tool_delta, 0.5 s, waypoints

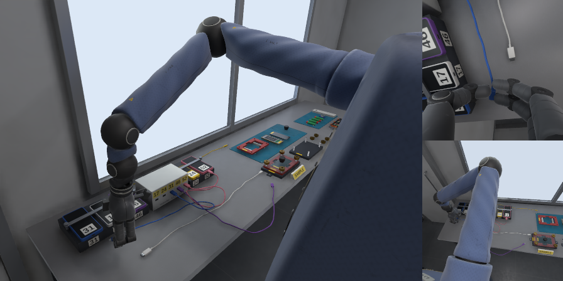R -255 633 610, -14 99 4, 50 11 -86, 2, tips 0 -14 159, 15 8 159, -15 13 161. Base. Camera 707, 2 44 90, 100 -4 0

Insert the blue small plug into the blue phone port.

R456531502512502563498t500506497i500497498m500494497 B500500500
